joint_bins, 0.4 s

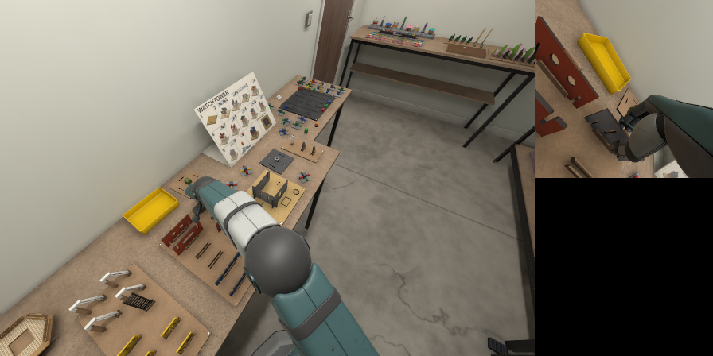R joints -89 58 65 17 -26, 70 747 48, 26 9 -96, -33 94 0, 14, tips 15 32 124, 23 61 126, 6 61 125. Torso joints 643. Base. Head 52 50. Camera -13 234 732, 39 51 -77, 79 -61 0

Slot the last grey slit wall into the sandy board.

128 128 128 128 128 1 128 133 128 128 119 127 128 121 128 128 128 128 128 128 128
